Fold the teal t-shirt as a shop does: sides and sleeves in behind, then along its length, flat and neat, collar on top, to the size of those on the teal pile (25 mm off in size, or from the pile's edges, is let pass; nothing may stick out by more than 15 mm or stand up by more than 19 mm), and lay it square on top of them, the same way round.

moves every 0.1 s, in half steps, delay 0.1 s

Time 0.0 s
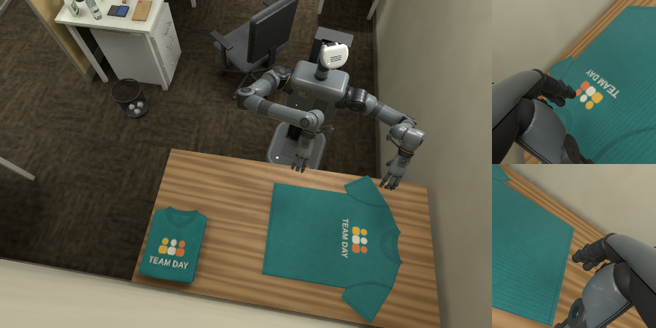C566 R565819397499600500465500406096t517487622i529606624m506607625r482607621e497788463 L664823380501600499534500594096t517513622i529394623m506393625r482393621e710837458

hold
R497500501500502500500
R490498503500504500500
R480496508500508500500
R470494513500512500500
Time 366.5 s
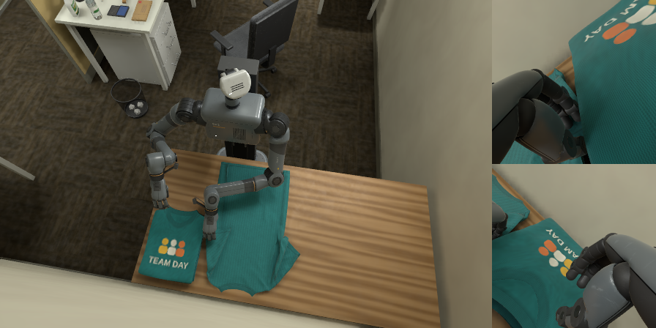C566 R401842353501599486504486401037t517520623i526573625m506573625r485573621e373850452 L450885321499598481503519598019t517471624i525436625m506436625r486436621e533857390

Lt500495500i499506500m500505500r500505500
Lt500495500i499506500m500505500r500505500
L501500498t500495500i499507500m500505500r500505500
Lt500494500i499507500m500505500r500505500
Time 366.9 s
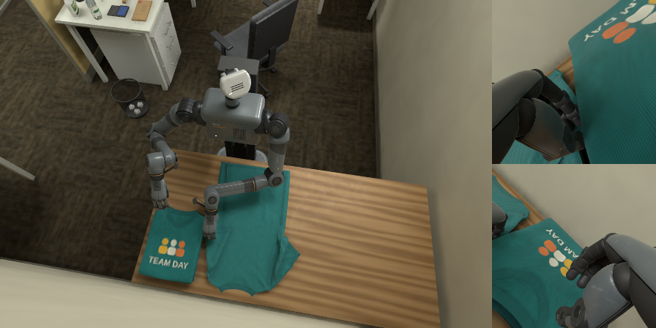C566 R401842353501599486504486401037t517520623i526573625m506573625r485573621e373850452 L450885321499598481503519598006t517465624i524444625m506442625r486442621e533857390

Lt500494500i499507499m500505500r500505500
L500502500t500494500m500505500r500505500
Lt500493500m500506500r500505500
Lt501491497i500505498m500502499r500504500
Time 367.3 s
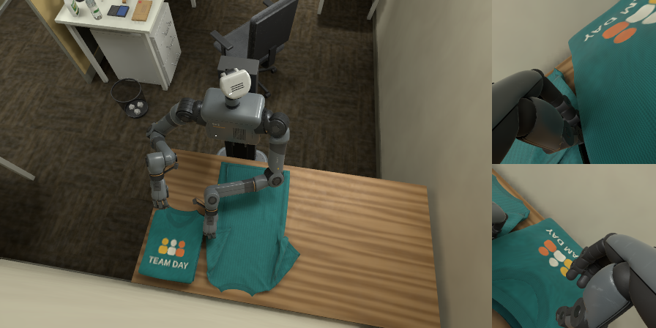C566 R401842353501599486504486401037t517520623i526573625m506573625r485573621e373850452 L450885321499598481503519598000t517461625i524449625m506448625r487448621e533857390

Lt503477491i499514495m500506497
Lt505467483i498521490m500509494
Lt506466482i498523489m500510495
hold
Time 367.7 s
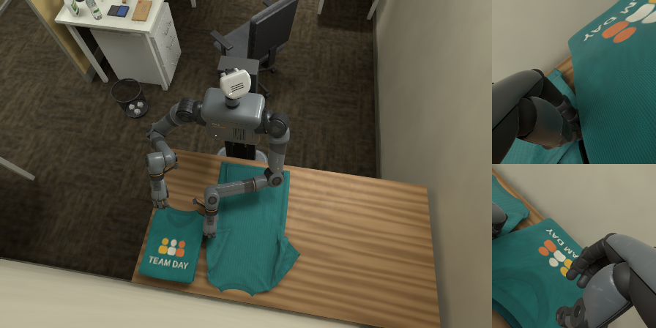C566 R401842353501599486504486401037t517520623i526573625m506573625r485573621e373850452 L450885321499598481503519598000t516456623i524449625m506451624r487452621e533857390

Lt506468483
L502498501
L502496501
L501492498
L501484498502500501500
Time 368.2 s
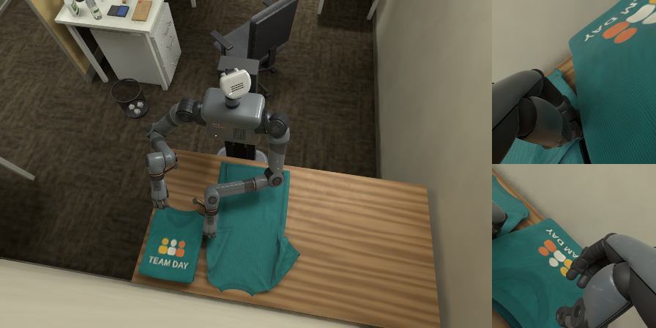C566 R401842353501599486504486401037t517520623i526573625m506573625r485573621e373850452 L451885321499598481503519598000t516454623i524448625m506451625r487452621e534857390

L501476498
L503472499
L503470497e500492487
L502468494500498500500
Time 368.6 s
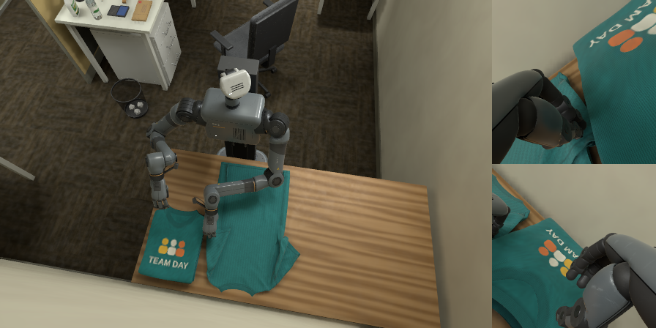C566 R401842353501599486504486401037t517520623i526573625m506573625r485573621e373850452 L451880321499598482503518598000t516454623i524448625m506451625r487452621e533857390

L502470494
L502470494500496500500t501503501i500500499m500498500r500496500
L505470491500494500500
L505472491500494500500t501502500i500501499r500497500
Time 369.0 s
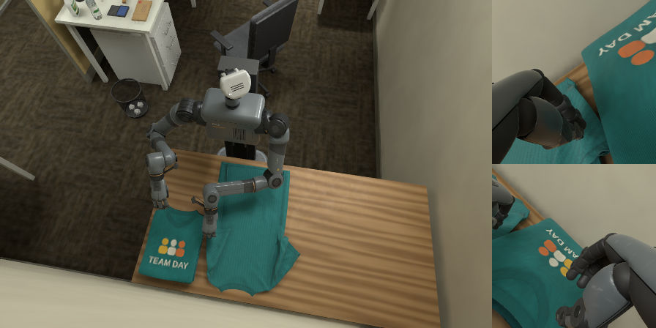C566 R401842353501599486504486401037t517520623i526573625m506573625r485573621e373850452 L451873319499598481501519598000t516456624i524447625m506450625r487450621e532855387

L505476491500492500500t501498499i500503499m500500499
L503484492t501492497i499507498m500502499
L502490494t501491497
L501494498500498500500t501496499i500504499m500501500
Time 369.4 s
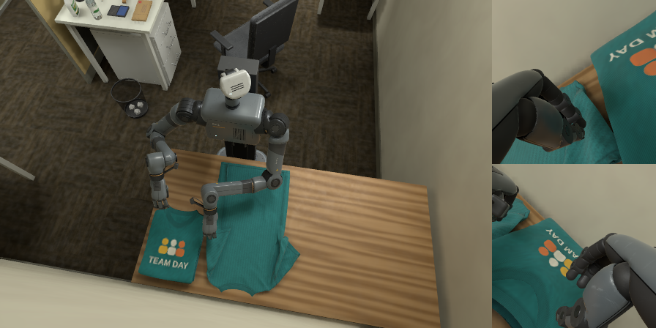C566 R401842353501599486504486401037t517520623i526573625m506573625r485573621e373850452 L452869317500598482497518598000t517457623i524447625m506449624r487448621e530854386

Lt500500499i500502499m500499500
L500500500
hold
Lt500497499i500503499m500501500
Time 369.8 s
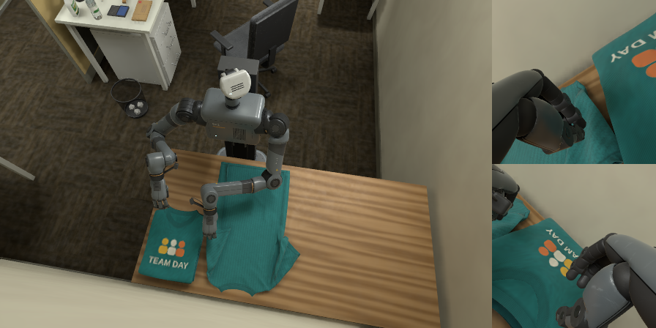C566 R401842353501599486504486401037t517520623i526573625m506573625r485573621e373850452 L452868317500598482496518598000t516458623i524447625m506449624r487448621e530854386

hold
L500502500t500504500i500496500m500494501r499494501
L499504502499502497500t500517501i502481502m500486501r499486501
L499506504499504497500t500526501i502480501m500477501r498481500
L497508503500506500500t500521500i502482499m500484499r498481499
L496514505500508500500i501490498m500488499
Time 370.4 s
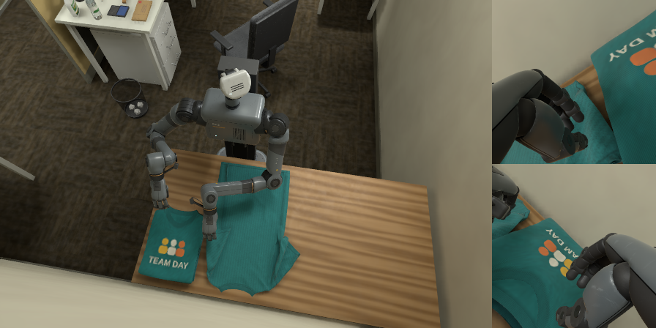C566 R401842353501599486504486401037t517520623i526573625m506573625r485573621e373850452 L452869318501598481497519598022t516472624i525432626m506436625r486436622e530854386

L496518505500510500500
L496518505500508500500t501501500i500499500m500496500
L496518505500506500500
L496520505498506499500
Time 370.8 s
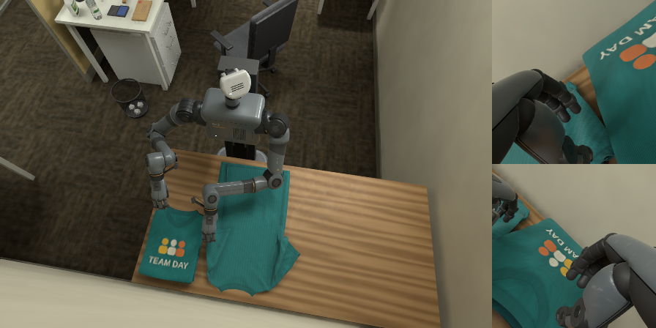C566 R401842353501599486504486401037t517520623i526573625m506573625r485573621e373850452 L451872319500598481504519598044t516484623i526423625m506424624r485423621e532855387

L496520505498506499500
L497518503e506500500
L497518503e504500499
L497520503502502501500
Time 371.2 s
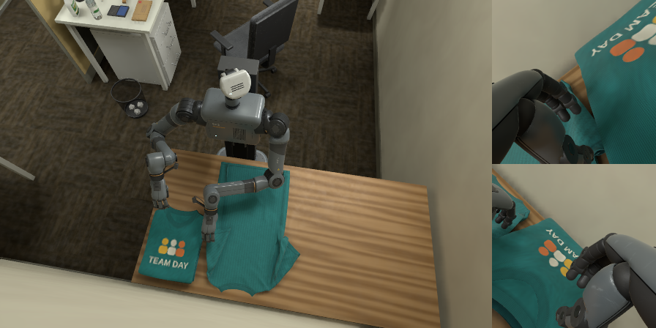C566 R401842353501599486504486401037t517520623i526573625m506573625r485573621e373850452 L450877319499598480507520598044t517484624i526424625m506423624r485423621e533855387

L497520501
L499520502
L497518501
L497516501
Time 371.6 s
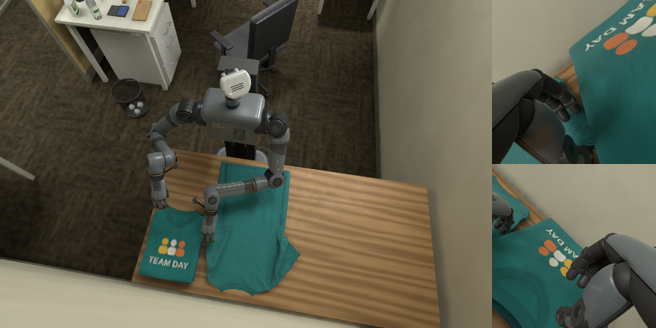C566 R401842353501599486504486401037t517520623i526573625m506573625r485573621e373850452 L450881320499598481508519598044t517484624i526424625m506423624r485423621e534856388

L499512502500502500500
L499508502
L500504500
L500502500
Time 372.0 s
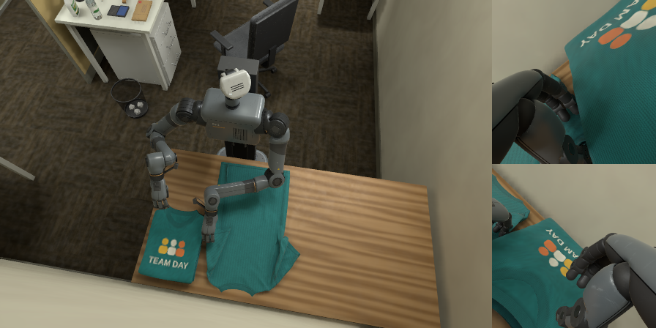C566 R401842353501599486504486401037t517520623i526573625m506573625r485573621e373850452 L449884320499598481509519598044t517484624i526424625m506423624r485423621e534856389

hold
L500500500
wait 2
L500502500
L500504500
L500504500
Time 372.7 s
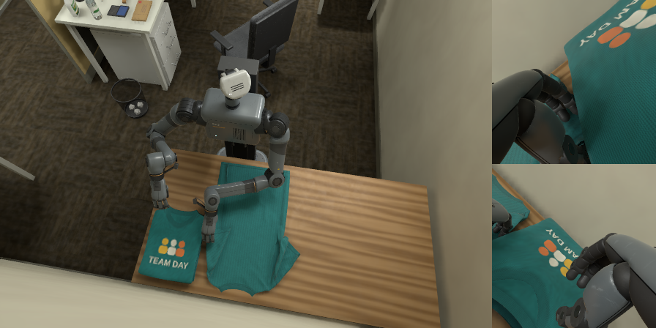C566 R401842353501599486504486401037t517520623i526573625m506573625r485573621e373850452 L449884320499598481509519598044t517484624i526424625m506423624r485423621e534857389

L500504500
L500504500
L500504500
L500504500
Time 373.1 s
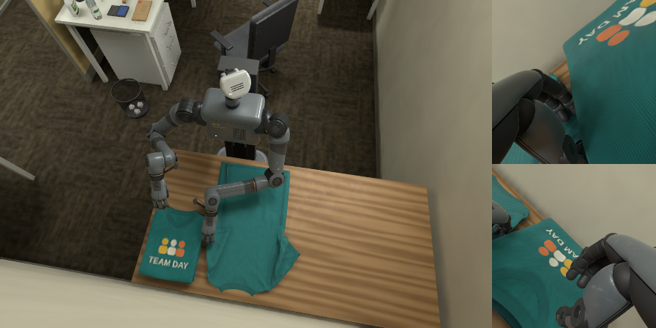C566 R401842353501599486504486401037t517520623i526573625m506573625r485573621e373850452 L449885320499598481509519598044t517484624i526424625m506423624r485423621e534857389

L500504500
L500504500
L500504500
L500504500499498502500
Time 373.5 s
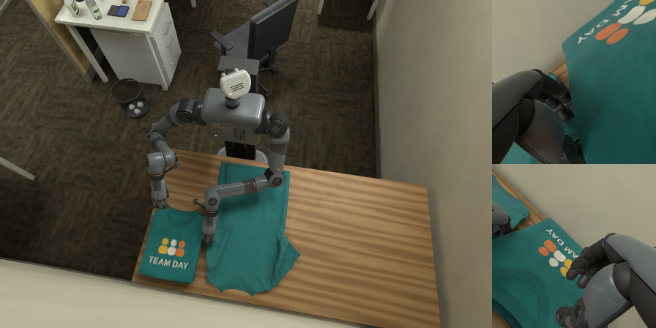C566 R401842353501599486504486401037t517520623i526573625m506573625r485573621e373850452 L449886320499598481509519598044t517484624i526424625m506423624r485423621e534857389

L500504500
L502504501500500500500
L499504502
L500506500
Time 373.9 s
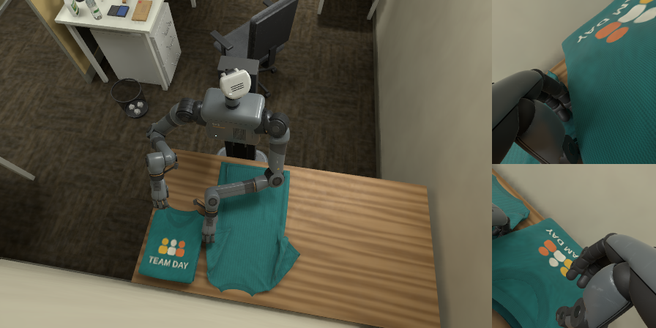C566 R401842353501599486504486401037t517520623i526573625m506573625r485573621e373850452 L449887320498598481508519598044t517484624i526424625m506423624r485423621e534857390

L500500500
hold
Lt499500500
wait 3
L501500498501500498500
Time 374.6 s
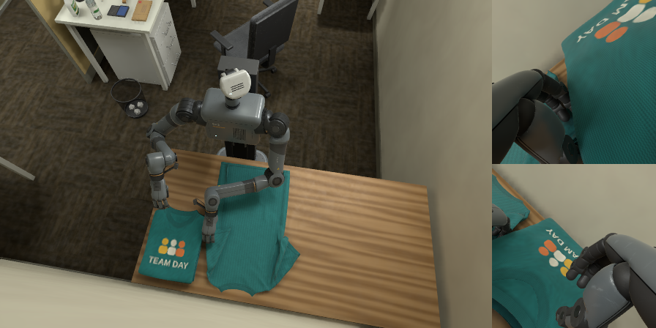C566 R401842353501599486504486401037t517520623i526573625m506573625r485573621e373850452 L449887320499598481508519598044t516483623i526424625m506423624r485423621e534857390

L501502498502500494500
L501502498506500489500
L498504499508500488500t501500500e486484478
L499506497508500488500
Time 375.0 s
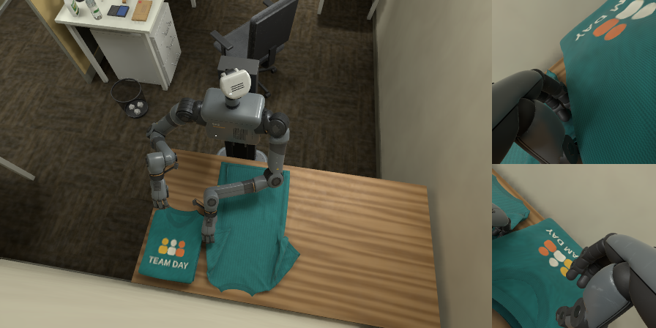C566 R401842353501599486504486401037t517520623i526573625m506573625r485573621e373850452 L449887320503599483509517598043t517483623i526424625m506423624r485423621e532856389

L501506498507500487500e487480476
L500506500506498489500i500499500
L501506498505500491500t499501500
hold
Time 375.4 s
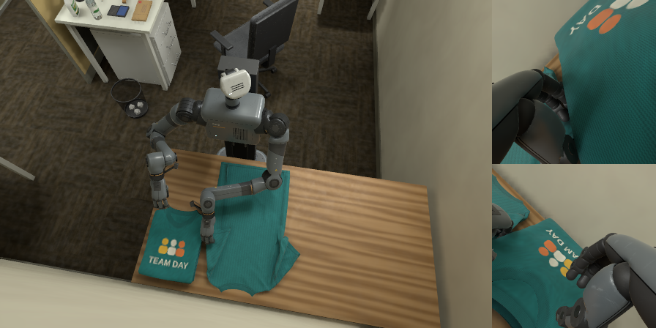C566 R401842353501599486504486401037t517520623i526573625m506573625r485573621e373850452 L449887320511599488509511599043t518483623i526424625m506423624r485423621e530853384

hold
hold
L498504499t499496500i500505500m500505500r500505500
L498506499501500498500
Lt500496500i499505500m500504500r500505500
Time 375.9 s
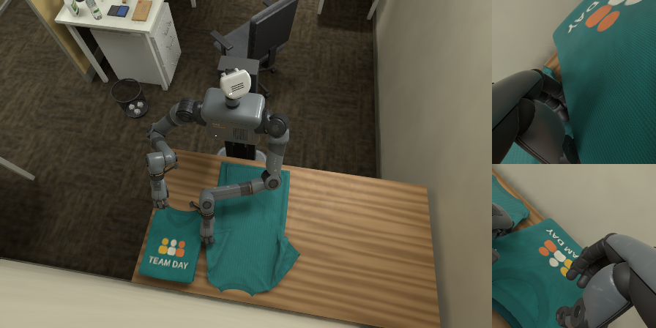C566 R401842353501599486504486401037t517520623i526573625m506573625r485573621e373850452 L450888320513599490510509599042t517483623i526424625m506424624r485424621e529852384

Lt500496500i499505500m500505500r500505500
Li499506500r500505500
Lt501496500i499506500m500505500r500505500
L498506499t501495500i499506500m500505500r500505500
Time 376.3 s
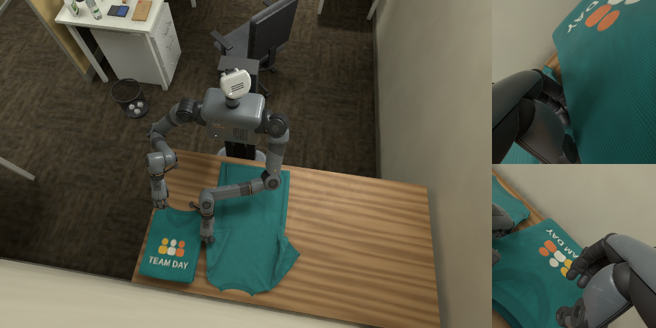C566 R401842353501599486504486401037t517520623i526573625m506573625r485573621e373850452 L449888320513599490509509599033t516480624i526430625m506430624r485431621e528852384

Lt501495500i499506500m500505500r500505500
L500508500500500500500t501494500i499506500m500505500r500505500
L500508500t501494500i499507500m500505500r500505500
Lt501493500i499507500m500505500r500505500
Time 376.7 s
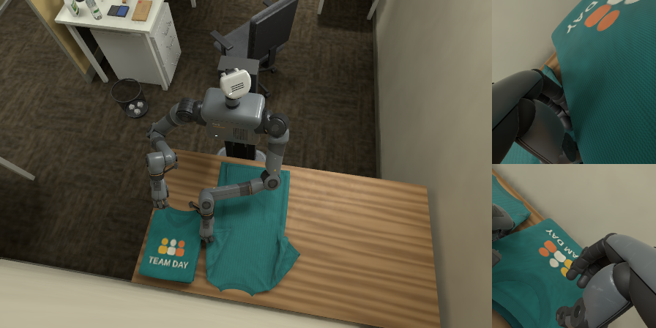C566 R401842353501599486504486401037t517520623i526573625m506573625r485573621e373850452 L449888320513599490510509599024t515478624i525438625m506436625r486437621e528852384

Lt502493500i499507500m500505500r500505500
L499508497500500500500t502492499i499507499m500505500r500505500
L499510497t502491500i499508499m500505500r500505500
Li499507499m500505500r500505500
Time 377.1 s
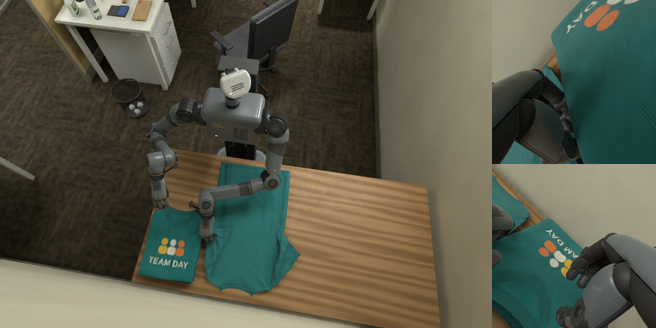C566 R401842353501599486504486401037t517520623i526573625m506573625r485573621e373850452 L449888320513599491510508599013t515473624i524446625m506442625r487443621e528852384

Lt502492500m500506500r500506500
Lt502490499m500506500r501506500
Lt502489499m500506500
Lt502489499m500505499
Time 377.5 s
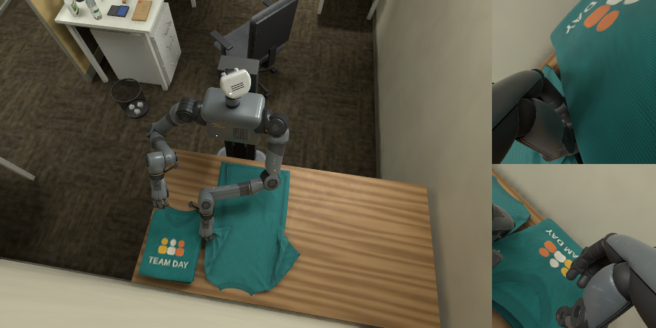C566 R401842353501599486504486401037t517520623i526573625m506573625r485573621e373850452 L449888320513599491510508599002t515469625i523453624m506448625r487450621e528852384

Lt502488499
Lt503480494i500506498m500506497
Lt505468487i499513494m500510495
Lt507459480i499518491m500513493
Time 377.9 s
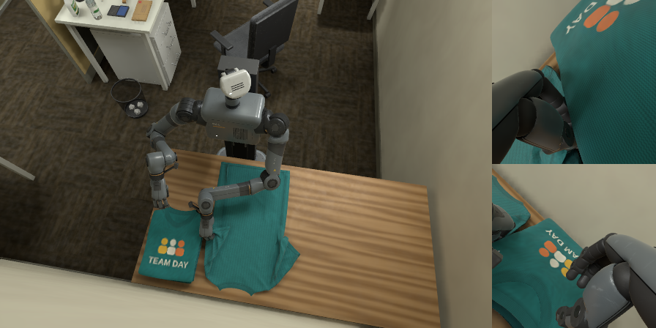C566 R401842353501599486504486401037t517520623i526573625m506573625r485573621e373850452 L449888320513599491510508599000t515466626i523453624m506450626r487452621e528852384

hold
hold
L503504499
L505498498499500502500
L507488498498500506500
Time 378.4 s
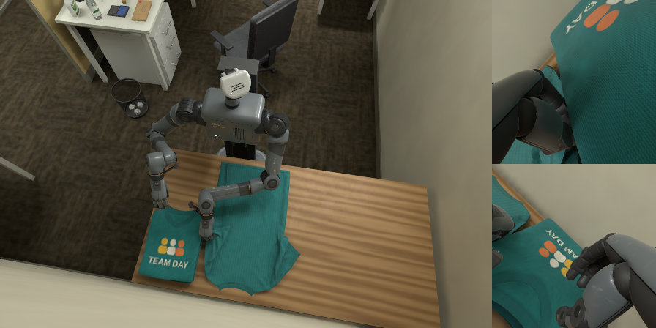C566 R401842353501599486504486401037t517520623i526573625m506573625r485573621e373850452 L449888320513599490510508599000t515462624i523457622m506449626r487452621e528852384

L507478498497498509500
L506470500495498509500t506470486i499511494m500512493
L509468499495498509500t505477492i499507497m500510495
L508468496495496509500t504481493i500505497m500509495
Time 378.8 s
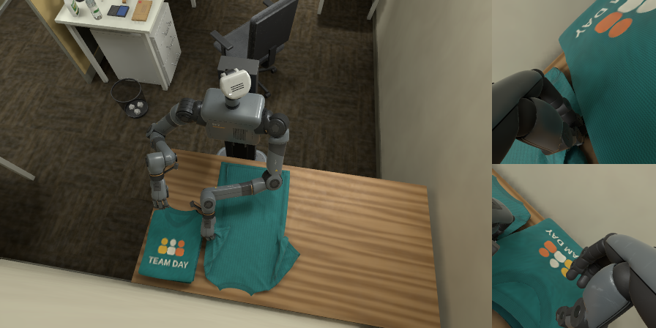C566 R401842353501599486504486401037t517520623i526573625m506573625r485573621e373850452 L450884319508599488508511599000t514461624i523456623m506448627r487452621e531853384

L508468494497494508500i500506497
L508468494498492506500
L508468494496492505500e505494493
L506470494496492505500
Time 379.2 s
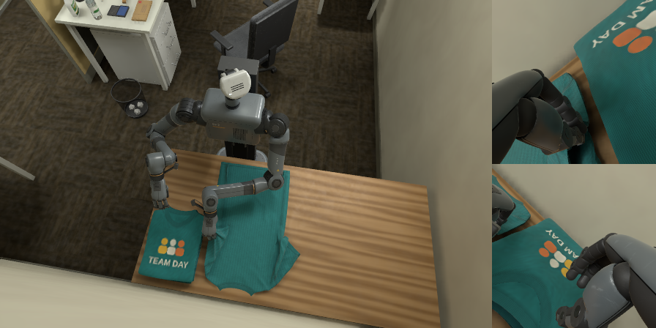C566 R401842353501599486504486401037t517520623i526573625m506573625r485573621e373850452 L452877318503599486503514599000t514461624i523455623m506448627r487452621e532853384

L505474491497490503500
L502480494497492503500
L501488496
hold
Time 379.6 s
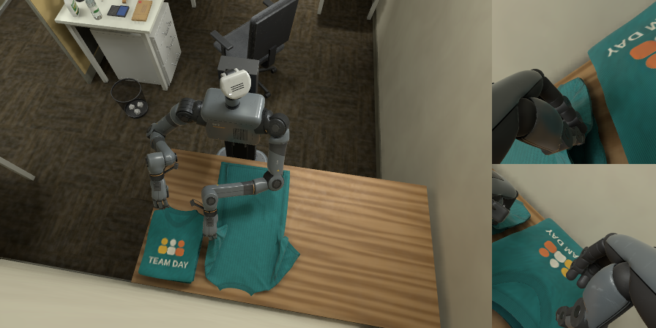C566 R401842353501599486504486401037t517520623i526573625m506573625r485573621e373850452 L453871317501599483497517598000t515461624i523455623m506448627r487452621e532852383

hold
hold
hold
L501496498
L501490498500498500500
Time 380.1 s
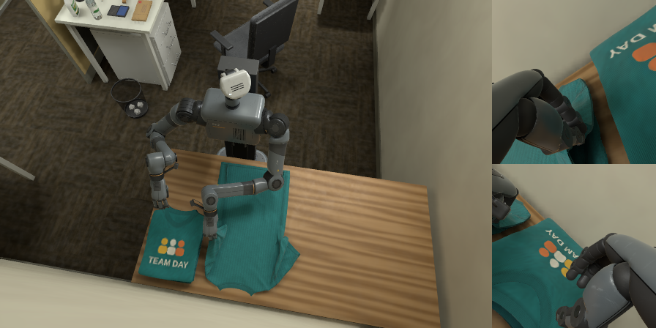C566 R401842353501599486504486401037t517520623i526573625m506573625r485573621e373850452 L453871316501599483496517598000t515461624i523455623m506448627r487452621e532852383

L499482496
L500474494500496500500
L501466490500496500500
L502462488500494500500
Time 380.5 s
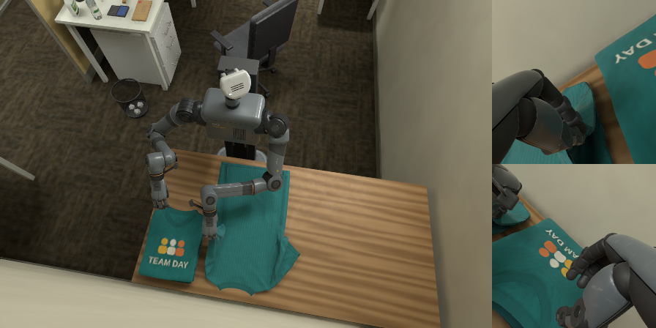C566 R401842353501599486504486401037t517520623i526573625m506573625r485573621e373850452 L453866315501599483494517598000t515461624i523455623m506448627r487452621e531850382

L503462486500494500500
L503462486500494500500
L505462485500492500500
L508466484500492500500
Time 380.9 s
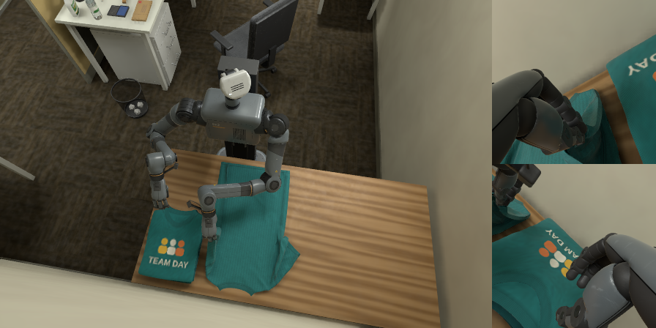C566 R401842353501599486504486401037t517520623i526573625m506573625r485573621e373850452 L454858312502599483490517598000t515461624i523455623m506448627r487452621e528848379

L510468484498492499500e495482485
L512470483498492499500e497482484
L517470481500492500500e498484487
L524472479500490500500
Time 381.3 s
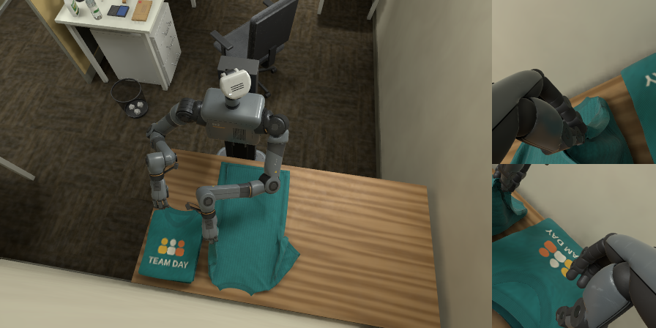C566 R401842353501599486504486401037t517520623i526573625m506573625r485573621e373850452 L456851308503598483484518597000t514461624i523455623m506448627r487452621e526844376

L531472479500490500500
L535476480500490500500
L535482480500490500500
L535488480500490500500
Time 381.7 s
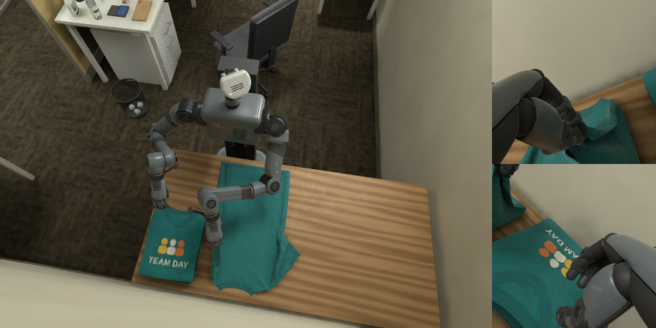C566 R401842353501599486504486401037t517520623i526573625m506573625r485573621e373850452 L463845304504598483476517596000t514461624i523455623m506448627r487452621e527842374

L536494483500490500500
L537500485500490500500
L536504487500490500500
L538510488502492501500
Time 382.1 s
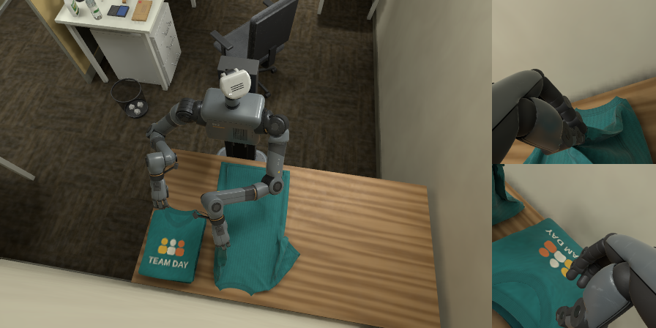C566 R401842353501599486504486401037t517520623i526573625m506573625r485573621e373850452 L471844301505598483469517594000t514461624i523455623m506448627r487452621e529841374

L541512487503492499500
L541512487502492501500e525502500
L540514489502492501500
L540516489502492501500
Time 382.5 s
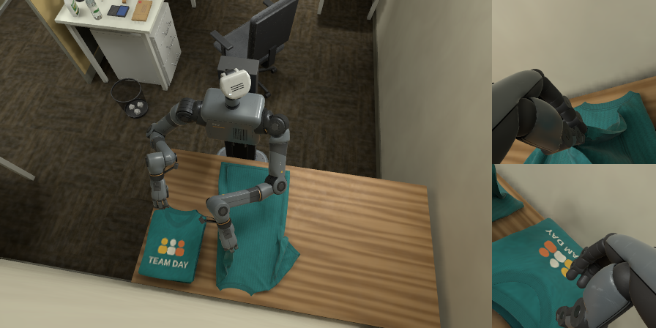C566 R401842353501599486504486401037t517520623i526573625m506573625r485573621e373850452 L479847298505599485463516592000t514461624i523455623m506448627r487452621e534842374

L536516489502494501500
L534516489502494501500
L533518490502494501500
L532522492502492501500
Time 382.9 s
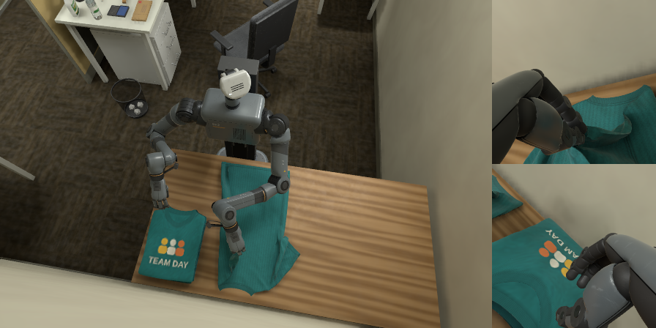C566 R401842353501599486504486401037t517520623i526573625m506573625r485573621e373850452 L487850296506599487459514590000t514461624i523455623m506448627r487452621e538844376

L532524492502492501500
L531526492504494501500
L529526491504496501500
L529530491502494501500
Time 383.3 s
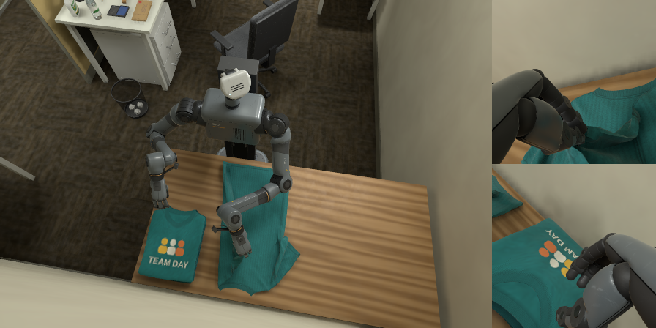C566 R401842353501599486504486401037t517520623i526573625m506573625r485573621e373850452 L494856294505599490454512588000t514461624i523455623m506448627r487452621e541846378

L528532493502494501500
L525530494502496501500
L523528495502496501500
L518522496
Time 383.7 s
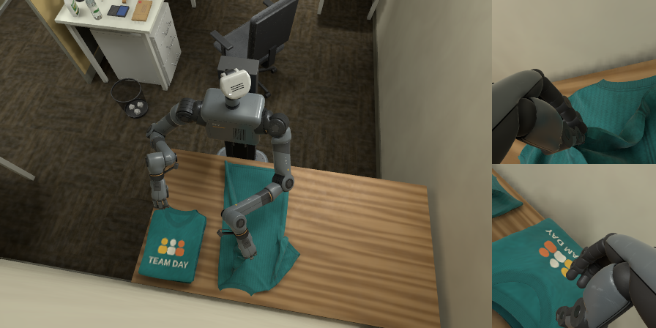C566 R401842353501599486504486401037t517520623i526573625m506573625r485573621e373850452 L500863293505600491451510587000t514461624i523455623m506448627r487452621e544848380

L511516498502498501500
L504510499
hold
L500500500
